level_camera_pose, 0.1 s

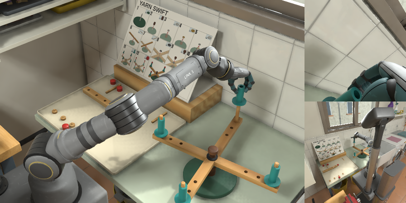R 291 736 1025, 22 97 12, 93 -25 26, 17, tips 13 23 104, 17 54 105, 3 52 105. Base. Camera 991, 0 61 79, 100 0 0
R573684506522597512593475526017t500500500i500500500m500500500 B500500500

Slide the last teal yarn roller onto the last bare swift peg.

R573687506522597512593475527002t501513496i500492497m500496498
